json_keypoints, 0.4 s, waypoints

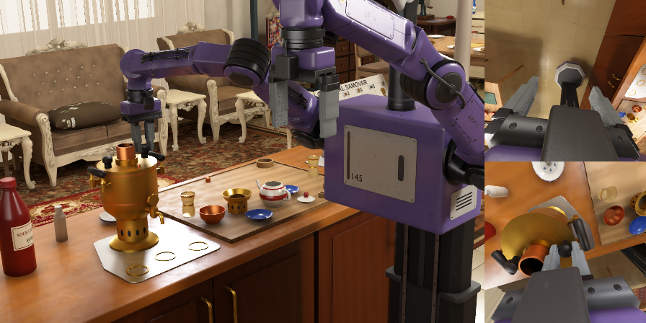R 368 -576 1191, 0 0 -100, -99 17 0, 24. L 560 170 1409, 0 0 -100, 0 -100 0, 94. Base. Camera 1360 911 1684, -64 -71 -29, -74 68 -3
{"right": {"points": [367.5, -576.0, 1310.6, 389.6, -579.8, 1190.7, 346.0, -572.3, 1190.5]}, "left": {"points": [560.2, 170.1, 1529.1, 560.4, 113.3, 1409.0, 560.4, 227.3, 1409.2]}, "base": [0.0, 0.0, 0.000]}

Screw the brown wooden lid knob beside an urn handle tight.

{"right": {"points": [367.2, -576.6, 1309.4, 370.8, -586.4, 1189.4, 364.0, -567.3, 1189.4]}, "left": {"points": [560.3, 169.7, 1529.2, 560.5, 112.8, 1409.1, 560.5, 226.8, 1409.2]}}
